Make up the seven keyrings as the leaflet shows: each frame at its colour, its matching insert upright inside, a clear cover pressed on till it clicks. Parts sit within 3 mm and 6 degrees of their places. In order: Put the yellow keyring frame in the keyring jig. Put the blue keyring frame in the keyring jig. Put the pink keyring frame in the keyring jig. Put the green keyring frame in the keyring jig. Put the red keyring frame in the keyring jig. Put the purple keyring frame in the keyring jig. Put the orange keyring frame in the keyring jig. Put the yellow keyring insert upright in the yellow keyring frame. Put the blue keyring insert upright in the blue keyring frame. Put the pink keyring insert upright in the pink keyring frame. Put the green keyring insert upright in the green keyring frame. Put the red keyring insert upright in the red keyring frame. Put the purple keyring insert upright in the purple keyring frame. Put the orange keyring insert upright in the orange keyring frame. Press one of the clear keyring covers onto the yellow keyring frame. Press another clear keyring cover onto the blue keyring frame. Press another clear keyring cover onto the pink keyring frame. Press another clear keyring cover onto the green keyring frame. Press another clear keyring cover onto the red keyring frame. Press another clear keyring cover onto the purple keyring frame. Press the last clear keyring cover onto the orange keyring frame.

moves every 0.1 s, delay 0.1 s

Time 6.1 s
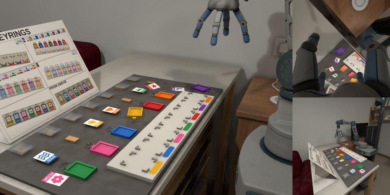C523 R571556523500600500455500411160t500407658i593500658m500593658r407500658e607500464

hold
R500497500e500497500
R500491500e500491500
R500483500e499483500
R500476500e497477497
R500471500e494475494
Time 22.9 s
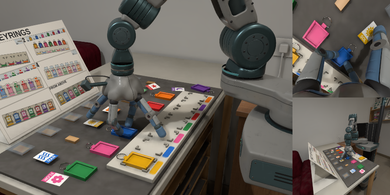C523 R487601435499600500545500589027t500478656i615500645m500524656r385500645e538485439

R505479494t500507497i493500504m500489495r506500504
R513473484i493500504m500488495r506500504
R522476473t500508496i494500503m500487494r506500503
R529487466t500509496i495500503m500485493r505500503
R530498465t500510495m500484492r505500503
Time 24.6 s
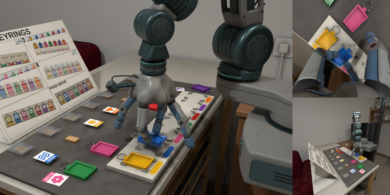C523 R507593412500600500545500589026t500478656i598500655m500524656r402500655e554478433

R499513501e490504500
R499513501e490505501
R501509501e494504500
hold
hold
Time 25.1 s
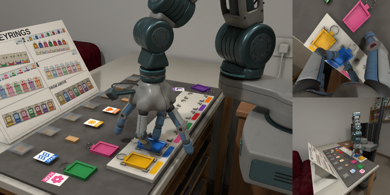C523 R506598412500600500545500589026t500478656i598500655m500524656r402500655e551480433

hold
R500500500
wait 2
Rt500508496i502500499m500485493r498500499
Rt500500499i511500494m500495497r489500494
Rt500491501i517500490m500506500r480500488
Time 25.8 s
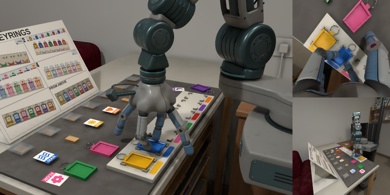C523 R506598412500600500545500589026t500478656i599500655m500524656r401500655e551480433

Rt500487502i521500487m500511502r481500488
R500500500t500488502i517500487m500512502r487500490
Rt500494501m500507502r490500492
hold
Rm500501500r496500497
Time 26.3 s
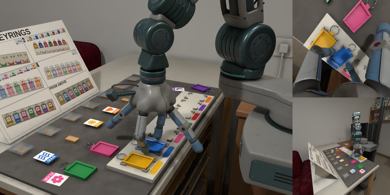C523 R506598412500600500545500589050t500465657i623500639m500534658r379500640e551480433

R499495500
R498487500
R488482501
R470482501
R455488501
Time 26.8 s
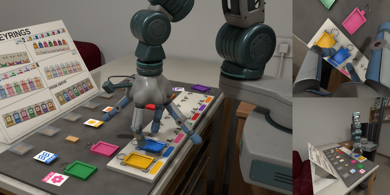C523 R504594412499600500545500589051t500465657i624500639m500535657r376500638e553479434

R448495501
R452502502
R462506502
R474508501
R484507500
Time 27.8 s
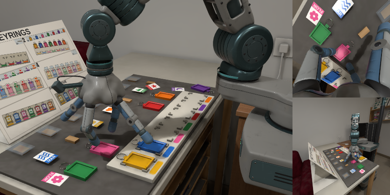C523 R476594413500600500545500589051t500465657i624500638m500535657r376500638e533486429

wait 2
R500506500
R500512500
R499515500
R499514500
R500511500500500500500
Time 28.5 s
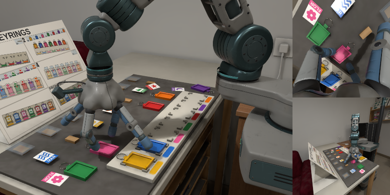C523 R476598413500600500545500589051t500465657i624500638m500535657r376500638e530487428

R500507500
R500503500
R500501500
hold
hold
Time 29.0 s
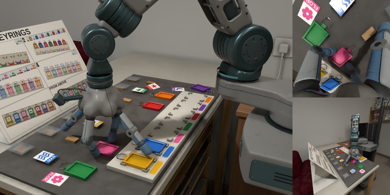C523 R476602413500600500545500589051t500465657i624500638m500535657r376500638e528489427

R500500500
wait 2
Rt500505500m500495500
hold
Rt500505500m500495500
Rt500505500m500495500
Rt500505500m500495500
Rt500505500m500495500
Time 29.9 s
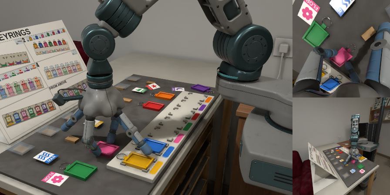C523 R476602413500600500545500589039t500471658i624500638m500529657r376500638e528489427

Rt500503499m500496499
Rt500505497i498500501m500492496r502500502
Ri497500503r503500503
Rt500506498i495500504m500490497r504500504
Rt500505499i493500505m500493498r504500504
Ri493500505m500492497r504500503
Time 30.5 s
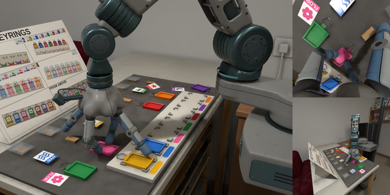C523 R476601413500600500545500589027t500477656i621500641m500523655r379500641e528489427

Rt500506498i493500505m500491496r504500503
R500496500t500507497m500489495r504500503
R500488500t500508497i495500503m500488495r507500505
R506479502i495500504m500487494r507500505
R518471507t500509496i495500504m500486493r507500505
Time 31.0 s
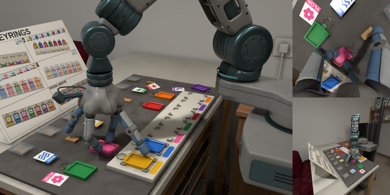C523 R476599413500600500545500589026t500477656i612500647m500523656r385500646e530488428

R532474513t500510495i495500503m500484492r506500504
R544486518i494500503m500483492r505500503
R549496520t500511495i495500503m500482491r504500502
R549499520i493500504r504500502
R546501518r505500503
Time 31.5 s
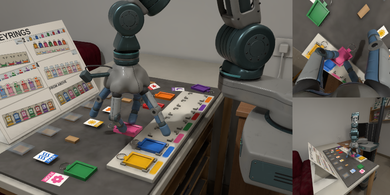C523 R491590419499600500545500589026t500478656i605500652m500523656r394500651e549480435

R539503515r506500503e530497517
R530505511e520499514
R522507509e513500509
R514507506i498500501r502500501e507501506
R508506503e503502504
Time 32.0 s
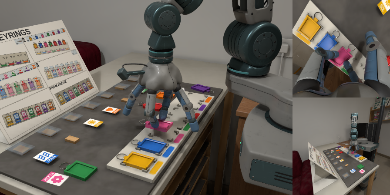C523 R512592427499600500545500589026t500478656i599500655m500523656r401500655e564478443

R505503502500500499500
hold
hold
hold
hold
hold
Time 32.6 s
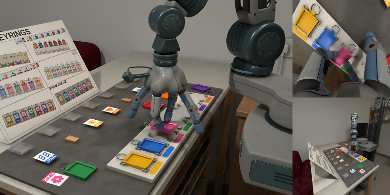C523 R515593428500600500545500589026t500478656i598500656m500523656r402500656e565479444

R499507500
R499513500
R500513500
R500509500
hold
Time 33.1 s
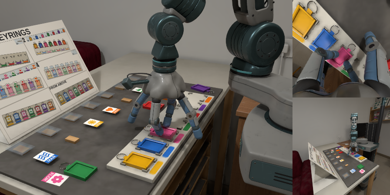C523 R515598428501600500545499589026t500478656i598500656m500523656r402500656e561479443

R500502500
R500500500500500501500
hold
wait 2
Rt500506497i507500496m500488494r494500497
Rt500496500i518500489m500501499r485500491
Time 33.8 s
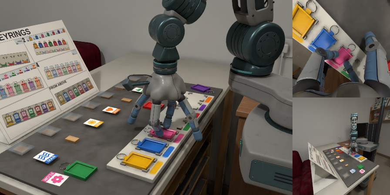C523 R514598428500600500545500589026t500478656i598500656m500523656r402500656e560479443

Rt500489501i518500489m500511501r475500483
Rt500487502i514500490m500513502
R500500500t500491501i513500490m500511502
Rm500505501
Rm500501500r498500498
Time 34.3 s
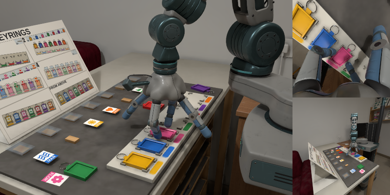C523 R514598428500600500545500589049t500466658i618500643m500533657r378500640e560479443

R500499500
R500492500
R497483498
R486478489
R474478480
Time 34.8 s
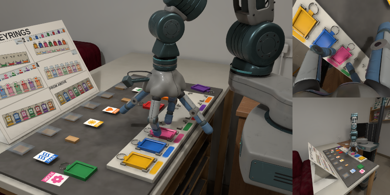C523 R514595428499600500545500589050t500465657i624500638m500534658r376500638e563479443

R463487472e475506488
R458496469
R458500468
R456500466
R456500466
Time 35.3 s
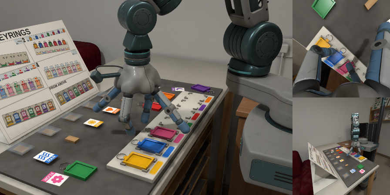C523 R496589414500600500545500589050t500465657i624500638m500534658r376500638e550482436

R457500467
R458502468
R460504470
R468508476
R477511483
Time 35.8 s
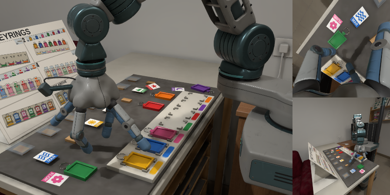C523 R473589396501600500545499589050t500465657i624500638m500534658r376500638e530489423

R486510490
R493507495
R497504498
hold
hold
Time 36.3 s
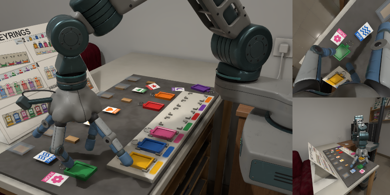C523 R466594391500600500545500589050t500465657i624500638m500534658r376500638e523494417

hold
hold
R500506499
R500512499
R499515499
R499515499
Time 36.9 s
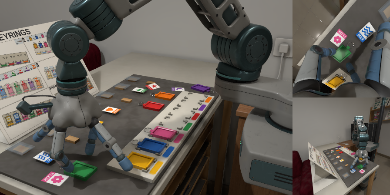C523 R466596391500600500545500589050t500465657i624500638m500534658r376500638e522495417

R500511500
R500507500
hold
R500501500
hold
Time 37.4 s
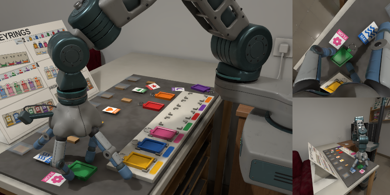C523 R465602391500600500545500589050t500465657i624500638m500534658r376500638e520497416

R500500500
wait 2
Rt500505500m500495500
hold
Rm500495500
Rt500505500m500495500
Rm500495500
Rt500505500m500495500
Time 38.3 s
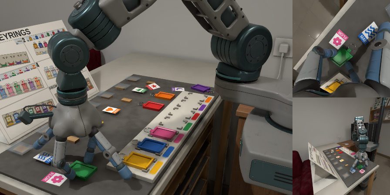C523 R465602391500600500545500589040t500471657i624500638m500529658r376500638e520497416

Rt500502499m500495498
Rt500504498i498500502m500492496r504500503
Rt500506498i496500503m500490496r506500505
Ri496500504m500491497r506500505
Rt500505499i495500504m500493498r505500504
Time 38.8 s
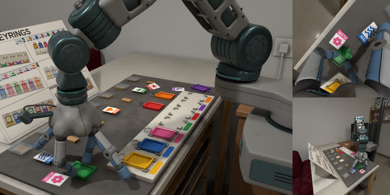C523 R465601391500600500545500589027t500477656i621500640m500522656r380500641e520497416

Rt500504498i493500505m500492497r505500504
Rt500505498i494500505m500490496r506500504
R500496500t500506497i493500505m500489495r506500504
R500488500t500507497i493500505m500488495r506500504
R505476505i496500503m500487494
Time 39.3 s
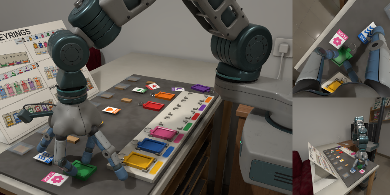C523 R465600391500600500545500589026t500477656i613500647m500522656r388500647e520496416

R513466513t500508496i495500503m500486493r505500503
R525469523t500509496m500485493r505500503
R534483531t500510496m500483492r505500503
R540495537t500511495i495500503m500482491r505500503
R542499539i494500503r505500503
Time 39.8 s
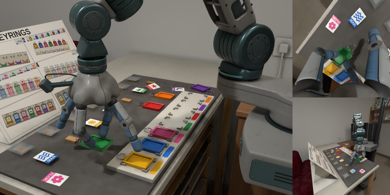C523 R477588401499600500545500589026t500477656i607500651m500522656r394500651e533487424

R542500539i494500503r505500503
R542500539i495500502r506500503
R542500539i496500502
R542500539
R542500539
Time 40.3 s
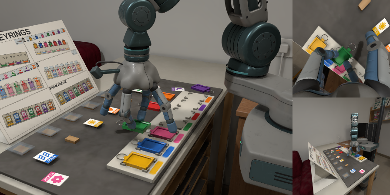C523 R499588422499600500545500589026t500477656i599500655m500522656r402500655e553480439

R541500538
R537502535
R531505530500500499500
R524508523e519502511
R517510516e511503508
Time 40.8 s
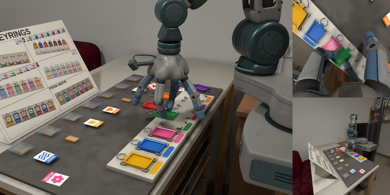C523 R518589440499600500545500589026t500477656i598500656m500522656r402500655e572478448

R512509510500500499500e504503504
R505507505e500502502
R502505502
hold
hold
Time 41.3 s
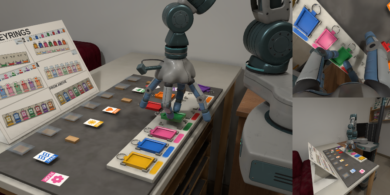C523 R523593444500600500545500589026t500477656i598500656m500522656r402500655e575479451

hold
hold
hold
R500506501
R500512502
R500513501
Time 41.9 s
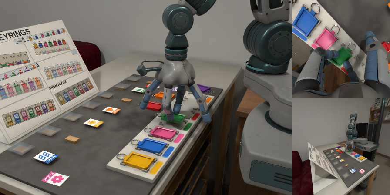C523 R523595444500600500545500589026t500477656i598500656m500522656r402500655e574479451

R500509500
R500504500
hold
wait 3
Rt500509496i502500499m500485492r498500499
Rt500501499i512500493m500495497r489500494
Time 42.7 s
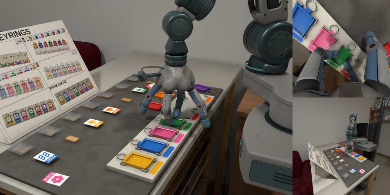C523 R523598444500600500545500589026t500477656i598500656m500522656r402500655e571480450

Rt500492501i519500488m500508501r480500488
Rt500489501i523500484m500513501r481500488
Rt500489501m500514502r486500490
Rt500495501m500508501r490500492
hold
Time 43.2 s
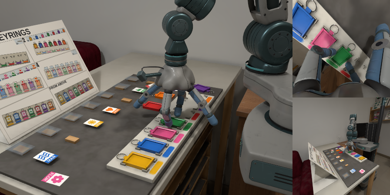C523 R523598444500600500545500589049t500466657i622500640m500533657r381500642e571480450

hold
R500496500i501500499
R500489501
R496483509
R490480523
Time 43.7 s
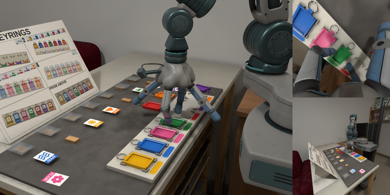C523 R523595445500600500545500589050t500465658i624500638m500534657r376500638e573479450

R485485537
R482493545e493507513
R481499546e487509515
R483502545e484507514
R484504539
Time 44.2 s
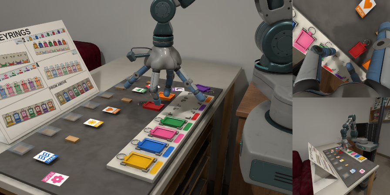C523 R514590466501600499545500589050t500465658i624500638m500534657r376500638e572481456

R487507530
R492508520501500501500
R495507512
R497505506
hold
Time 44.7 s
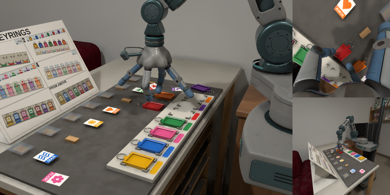C523 R509593478500600500544500590050t500465658i624500638m500534657r376500638e564485461

hold
hold
hold
hold
R500506501
R500512501
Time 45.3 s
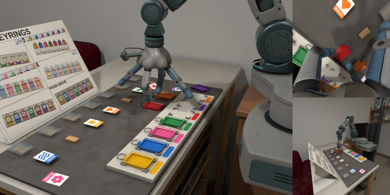C523 R509594478500600500545500590050t500465658i624500638m500534657r376500638e564485462

R500515500
R500515500
R500511500
R500507501
R500503500
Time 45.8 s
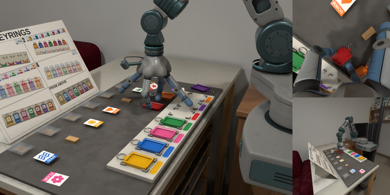C523 R509601478500600500545500590050t500465658i624500638m500534657r376500638e560487463

R500501500
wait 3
Rt500506500m500495500
hold
Rt500506500
Rt500506500m500495500
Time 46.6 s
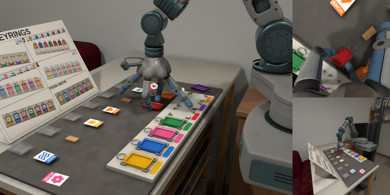C523 R509602478500600500545500590043t500470658i624500638m500531657r376500638e560487463

Rt500506499m500495500
Rt500501499m500495500
Rt500504498i499500501m500495498
Rt500505498i496500503m500493497r502500502
Rt500507498i495500504m500491496r504500503
Rt500506498i495500505m500492497r505500504
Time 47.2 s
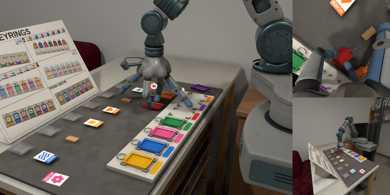C523 R509601478500600500545500590028t500477656i622500640m500525656r377500639e560487463

R500501500t500505498i496500503m500493497r506500505
R500497500i494500504m500492497r507500505
R500489500t500506498i493500505m500491496r507500505
R505480496t500507497i494500504m500489495r507500505
R515473488t500508497i496500503m500488495r506500504
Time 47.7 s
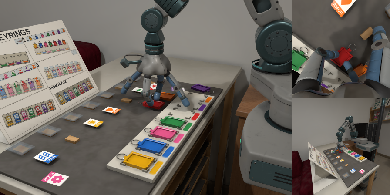C523 R509598478500600500545500590027t500478656i614500646m500524656r386500646e561486463

R525476479t500508496i495500504m500487494r506500504
R532487472t500509496i495500503m500486494r507500504
R533497471t500510495i493500504m500484492r507500504
R529502475t500511495i493500504m500483492r506500504
R523504481i494500504r506500503
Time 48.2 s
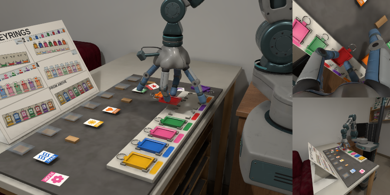C523 R522591467499600501545500590026t500479656i607500651m500524656r395500651e577480456

R517505486i494500503r505500503
R511505490i495500503m500482491r504500502
R507504494
R504503497
hold
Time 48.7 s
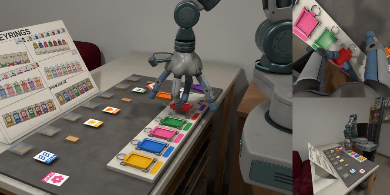C523 R531593460500600500545500590026t500479656i599500656m500524656r401500655e583479454

hold
R500500500
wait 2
R500506500
R499512500
R499513500
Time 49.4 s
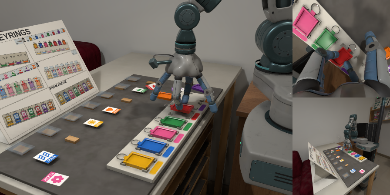C523 R531595460500600500545500590026t500479656i598500656m500524656r401500655e582479454

R500510500e495505502
hold
hold
hold
hold
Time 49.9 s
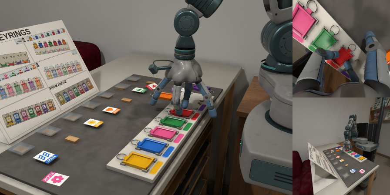C523 R531598460500600500545500590026t500479656i598500656m500524656r401500655e579480455

hold
hold
Rt500509496i502500499m500485493r499500499
Rt500500499i512500493m500495497r488500493
Rt500491501i519500488m500506501r479500486
Rt500487501i518500489m500511501r481500488
